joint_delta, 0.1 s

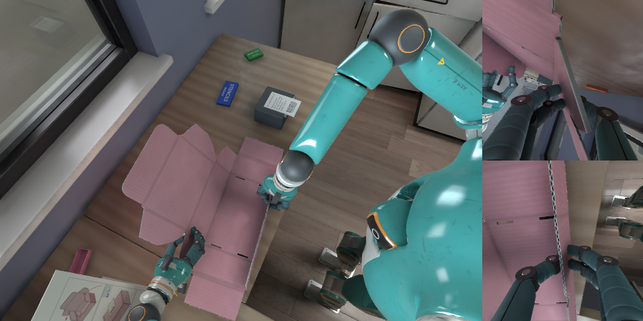R joints 133 23 -119 101 -71 39 82, 421 67 71, 19 11 -98, -96 -17 -21, 0, tips 0 -1 145, 12 13 146, -12 14 143. L joints 73 75 -82 72 -7 60 3, 548 263 95, 19 -89 -42, 91 32 -27, 0, tips 0 10 145, 12 -8 147, -12 -1 144. Torso joints 473. Base. Camera 326 319 824, 28 -38 -88, -85 -52 -4

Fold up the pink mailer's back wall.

R526469456526421437606500t500525483i500470484m500487494 L500500509526439480409500t500470480i500527484m500515492 B500500500
